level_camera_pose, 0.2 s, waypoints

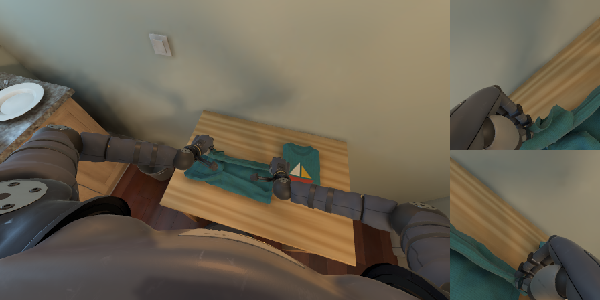R 221 734 311, 5 98 21, 25 -22 94, 0, tips 15 41 125, 22 52 126, 4 50 127, -13 47 122, -27 49 109. L -70 671 377, 9 97 21, -37 23 -90, 0, tips 13 -42 124, 22 -50 126, 3 -52 126, -12 -47 121, -28 -49 110. Camera 1565, 0 87 49, 100 0 0
R555684328505598521525478594000t500500500i500500500m500500500r500500500l500500500 L483668344509597521463523410000t500500500i500500500m500500500r500500500l500500500

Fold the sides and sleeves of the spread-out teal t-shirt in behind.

R555684327506597524525475594000t506542475i497477488m501485491l500501500 L482668343509597523461525411000t508460476i496524487m502515492r500499500
